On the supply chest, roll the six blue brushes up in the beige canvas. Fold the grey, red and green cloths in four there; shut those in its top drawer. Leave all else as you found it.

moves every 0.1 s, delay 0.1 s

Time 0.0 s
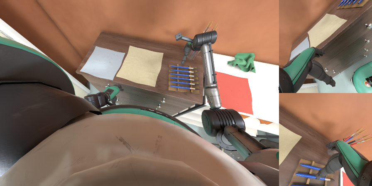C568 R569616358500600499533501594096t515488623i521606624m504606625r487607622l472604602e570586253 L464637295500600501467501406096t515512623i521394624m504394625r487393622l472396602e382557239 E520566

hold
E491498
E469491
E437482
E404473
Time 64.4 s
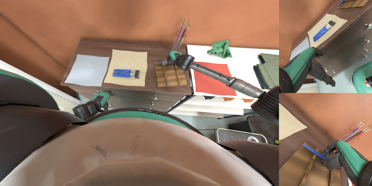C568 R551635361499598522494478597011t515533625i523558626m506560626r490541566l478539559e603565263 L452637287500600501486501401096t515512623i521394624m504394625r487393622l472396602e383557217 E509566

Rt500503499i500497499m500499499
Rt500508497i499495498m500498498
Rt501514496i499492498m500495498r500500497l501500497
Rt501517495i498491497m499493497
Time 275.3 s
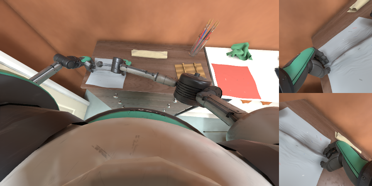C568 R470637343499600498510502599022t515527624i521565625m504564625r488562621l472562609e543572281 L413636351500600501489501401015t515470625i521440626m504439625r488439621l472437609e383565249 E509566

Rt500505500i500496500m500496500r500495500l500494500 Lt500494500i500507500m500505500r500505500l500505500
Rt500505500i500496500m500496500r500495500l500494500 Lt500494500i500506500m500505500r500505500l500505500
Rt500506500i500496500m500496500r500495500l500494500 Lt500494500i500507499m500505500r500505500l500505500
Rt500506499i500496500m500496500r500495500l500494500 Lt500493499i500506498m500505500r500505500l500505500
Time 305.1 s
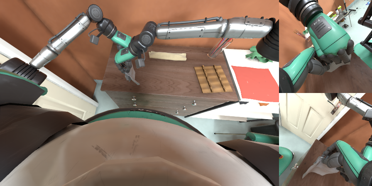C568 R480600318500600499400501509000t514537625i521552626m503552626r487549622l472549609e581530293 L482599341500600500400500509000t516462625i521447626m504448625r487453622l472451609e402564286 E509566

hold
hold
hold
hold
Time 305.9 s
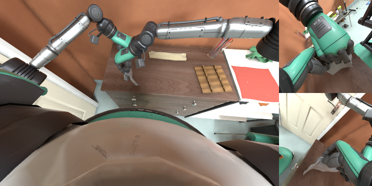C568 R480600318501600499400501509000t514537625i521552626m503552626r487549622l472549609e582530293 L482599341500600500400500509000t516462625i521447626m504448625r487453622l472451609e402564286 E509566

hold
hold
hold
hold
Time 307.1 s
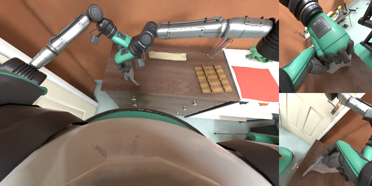C568 R480600318501600499400501509000t514537625i521552626m503552626r487549622l472549609e582530293 L482599341500600500400500509000t516462625i521447626m504448625r487453622l472451609e402564286 E509566

hold
hold
hold
hold
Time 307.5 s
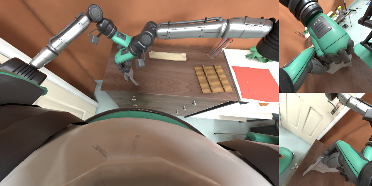C568 R480600318501600499400501509000t514537625i521552626m503552626r487549622l472549609e582530293 L482599341500600500400500509000t516462625i521447626m504448625r487453622l472451609e402564286 E509566

hold
hold
hold
hold
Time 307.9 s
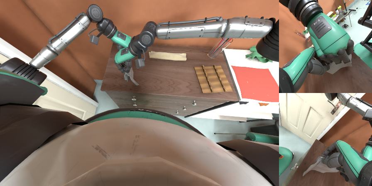C568 R480600318501600499400501509000t514537625i521552626m503552626r487549622l472549609e582530293 L482599341500600500400500509000t516462625i521447626m504448625r487453622l472451609e402564286 E509566

R500503501 L500503500
R500506501 L501506501
R500508502 L501508501
R500508502501501500500 L500509501
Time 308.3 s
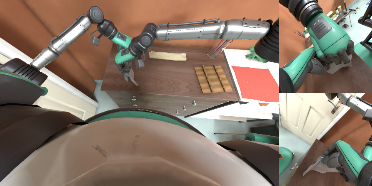C568 R480602318500600499400501509000t514537625i521552626m503552626r487548622l472549609e581532293 L482601341500600500400500510000t516462625i521447626m504447625r487453622l472451609e402565286 E509566

R500510501 L500510501
R499511501 L500511501
R496511501 L497511500501501500500
R492510501 L493510500
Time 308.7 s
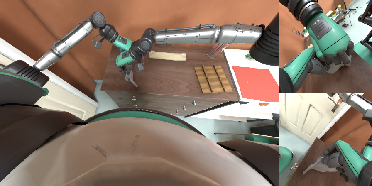C568 R479607319501600500401501510000t514537625i521552626m503552626r487548622l472549609e579534293 L481606342500600500401500510000t516462625i521448626m504447625r487453622l472451609e403566285 E509566

R490510501 L490510501
R489510501500501500500 L488510501500500499500
R488509501500501499500 L488509501
R489508501 L489509501
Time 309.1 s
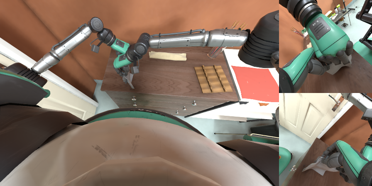C568 R475611319501600500401501511000t514537625i521552626m503552626r487548621l472549609e576536294 L477610342501600500401501510000t516462625i521448626m504447625r487453622l472451609e401566283 E509566

R489508501500500499500 L489508502500500499500
R489508501 L489508502
R489508501500500499500e486501503 L488508501499500499500
R489509501 L488508501
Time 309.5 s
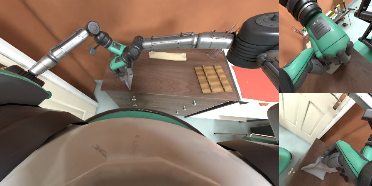C568 R470614320502600499401502511000t514537625i521552626m503552626r487548621l472549609e570539295 L472614343502600500401502510000t516462625i521448626m504447625r487453622l472451609e399566281 E509566

R488508501 L489508501
R489508501 L489509501
R489509501501500499500 L490509501500500499500
R489509501 L490509501
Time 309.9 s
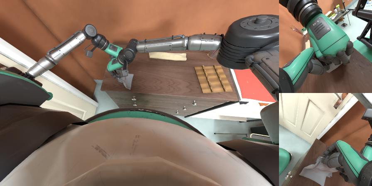C568 R465618320503600499401503511000t514537625i521552626m503552626r487548621l472549609e564540296 L467618343503600499401503510000t516462625i521448626m504447625r487453622l472451609e398566279 E509566

R490509501 L489509501
R490510501 L489510501
R490510501500500500500 L490510502
R490509501 L490509502500500499500
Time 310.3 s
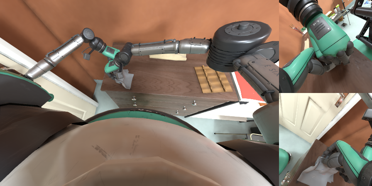C568 R461623321504600500401504510000t514537625i521552626m503552626r487548621l472549609e559543296 L463622343504600499401504510000t516462625i521448626m504447625r487453622l472451609e397567278 E509566

R490509501500500499500e489515496 L490509501
R490509501e489520494 L490510500
R489510501e489520493 L490510501
R490509501e489518493 L490509501
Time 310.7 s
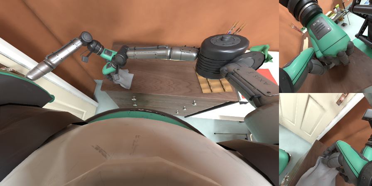C568 R456627321505600499401505510000t514537625i521552626m503552626r487548621l472549609e553550294 L458626344505600499401505510000t516462625i521448626m504447625r487453622l472451609e396567277 E509566

R490509501e488518492 L490509501
R490509502e487516492 L489509501500500499500
R490509501500500499500e486513493 L490509501
R491509501e487511494 L491508501
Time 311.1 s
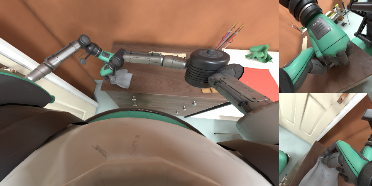C568 R452631322505600499401505510000t514537625i521552626m503552626r487548621l472549609e548557291 L454631344506600499401506510000t516462625i521448626m504447625r487453622l472451609e396568276 E509566

R491506501e489508494 L492506501
R492506500e490507494 L492505501
R493504500e491506494 L493504501
R494504500e492506495 L494504500
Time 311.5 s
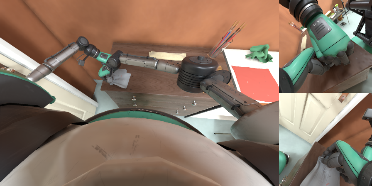C568 R448634322506600499401506510000t514537625i521552626m503552626r487548621l472549609e543561288 L450633345506600499401506510000t516462625i521447626m504447625r487453622l472451609e396568275 E509566

R495503500 L495503500
R496503501 L496503500
L497502501
hold
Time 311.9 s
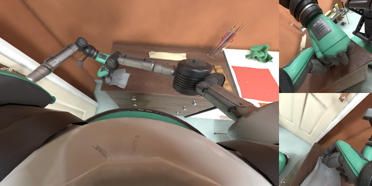C568 R446635322506600499401506510000t514537625i521552626m503552626r487547621l472549609e539563286 L448635345506600499401506510000t516462625i521448626m504447625r487453622l472451609e396568275 E509566

hold
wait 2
R498500500500500501500t502512496i499495498m501496498r500501500l500501501 L499500500501500501500t500490497i499507498m500501500r500499500l500498500
R497500500500500502500t502504498i500502500m501503499r500508501l498507501 L497500501t500498498i500499499m500495500r500492500l499493500
R496499500500500503500t501494499i500510500m501511499r500515501l499515501 L495499501500501502500t500506499i500490499m500489500r500486500l498485501
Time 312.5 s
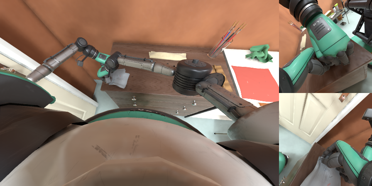C568 R445635323505600499401505510000t514537625i521552626m503552626r487548621l472550609e539563286 L448635345505600500401505510000t516462625i521448626m504447625r487452622l472451609e396568275 E509566

R495498500501501503500t501491500i500515501m500512500r500512500l501512500 L495498501500501503500t500509500i499491499m500489500r500484500l500485500
R495498501501501503500t500489500i500511499m500510500r501508499l501509499 L496498501501500503500t500509500i500487499m500492500l501489500
R496498501500500503500t500495500i500505499m500504500r500506499l501506499 L496498501501500503500i500492499l501494499
R497498500500500503500i500500499r500504500 L496498500500500503500t500502500i500496500
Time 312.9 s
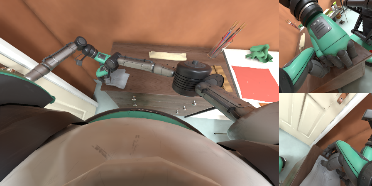C568 R443635323501600500401501511020t515530624i521565626m504564626r487562622l472563609e539564286 L446634346501600500401501511018t515470624i521438625m504436625r487436622l472435610e395567275 E509566

R497498500 L498498500500500502500
L499499500
hold
hold
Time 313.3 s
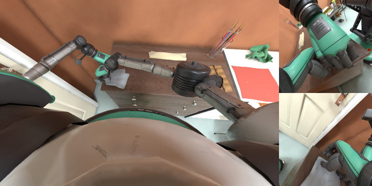C568 R442634323498600500401498511022t515528624i521565625m504565625r487566622l472568609e539564285 L444634346498600501401498511023t515472624i521434625m504434625r487435622l472432609e395566275 E509566

hold
R501489499 L500490500500499500500
R503479499500500501500 L500481500500498500500
R506477498500501501500 L499478501500497499500
R509480498500503500500 L499481501499496499500
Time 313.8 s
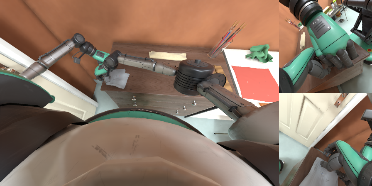C568 R443630323498600500401498511022t515528624i521565625m504565625r487566622l472568609e542563287 L444630346499600501400498510023t515472624i521434625m504434625r487435622l472432609e393565275 E509566

R511484498500505500500 L499486501499494499500
R514490499499507500500 L498490502500493500500
R519493499499509500500 L498493502500493500500
R522494499500509499500 L498494502500493500500
